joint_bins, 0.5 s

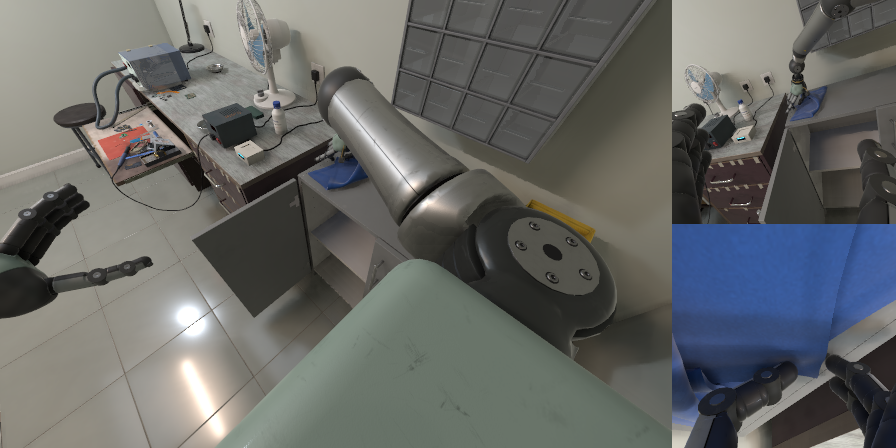R joints 97 17 129 52 42 17 149, 662 -631 816, 26 -23 -94, 76 65 6, 25, tips 0 2 138, 23 104 128, 0 44 147, -23 49 147. L joints 32 46 -20 117 -49 19 128, 527 51 1088, 22 -97 -8, -89 -16 -43, 126, tips 0 76 145, 23 -74 147, 0 -74 147, -23 -74 147. Torso joints 671. Camera 109 -52 1392, 45 -44 -78, -69 -72 0

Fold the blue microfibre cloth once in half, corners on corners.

130 130 129 132 130 120 126 40 128 128 128 128 128 128 128 126 128 128 128 128 128 128 128 128 128 128 128 255 128 128 128 128 128 128 128 128 128 128 128 128 128
